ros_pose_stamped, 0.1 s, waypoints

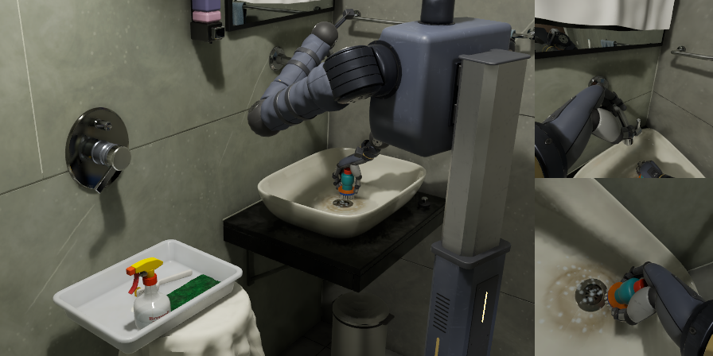R 551 -228 775, 0 0 -100, 96 28 0, 50, tips 15 14 124, 21 80 125, 4 79 125, -13 73 122, -27 75 109. L 573 -138 1213, 22 -64 -74, -97 -3 -26, 20, tips 15 -23 124, 16 -72 126, 6 -43 74, -10 -40 66, -22 -39 59. Base. Camera -911 1148 1622, 75 -54 -38, -58 -81 0
right_pose: {position: {x: 0.5507, y: -0.2284, z: 0.7749}, orientation: {x: -0.600, y: -0.800, z: 0.000, w: 0.001}}
right_gripper: {position: 0.0502}
right_thumb: {thumb_x: 0.0147, thumb_y: 0.0144, thumb_z: 0.1243}
right_index: {index_x: 0.0207, index_y: 0.0798, index_z: 0.1251}
right_middle: {middle_x: 0.0043, middle_y: 0.0793, middle_z: 0.1254}
right_ring: {ring_x: -0.0125, ring_y: 0.0726, ring_z: 0.1216}
right_little: {little_x: -0.0274, little_y: 0.0749, little_z: 0.1094}
left_pose: {position: {x: 0.5732, y: -0.1383, z: 1.2127}, orientation: {x: 0.637, y: -0.681, z: 0.329, w: 0.148}}
left_gripper: {position: 0.0198}
left_thumb: {thumb_x: 0.0149, thumb_y: -0.0228, thumb_z: 0.1244}
left_index: {index_x: 0.0155, index_y: -0.0718, index_z: 0.1257}
left_middle: {middle_x: 0.0062, middle_y: -0.0433, middle_z: 0.0738}
left_ring: {ring_x: -0.0097, ring_y: -0.0400, ring_z: 0.0661}
left_little: {little_x: -0.0215, little_y: -0.0391, little_z: 0.0595}
base: {forward: 0.0000, left: 0.0000, turn_left: 0.000}

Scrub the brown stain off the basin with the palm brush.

right_pose: {position: {x: 0.5716, y: -0.1820, z: 0.7749}, orientation: {x: -0.600, y: -0.800, z: -0.001, w: 0.001}}
right_gripper: {position: 0.0356}
right_thumb: {thumb_x: 0.0161, thumb_y: 0.0386, thumb_z: 0.1201}
right_index: {index_x: 0.0191, index_y: 0.0647, index_z: 0.1225}
right_middle: {middle_x: 0.0048, middle_y: 0.0711, middle_z: 0.1240}
right_little: {little_x: -0.0273, little_y: 0.0747, little_z: 0.1094}
left_pose: {position: {x: 0.5743, y: -0.1380, z: 1.2115}, orientation: {x: 0.637, y: -0.681, z: 0.329, w: 0.149}}
left_gripper: {position: 0.0199}
left_thumb: {thumb_x: 0.0150, thumb_y: -0.0230, thumb_z: 0.1244}
left_index: {index_x: 0.0155, index_y: -0.0714, index_z: 0.1257}
left_middle: {middle_x: 0.0061, middle_y: -0.0434, middle_z: 0.0741}
left_ring: {ring_x: -0.0097, ring_y: -0.0400, ring_z: 0.0662}
left_little: {little_x: -0.0212, little_y: -0.0391, little_z: 0.0587}
base: {forward: 0.0001, left: 0.0000, turn_left: 0.001}
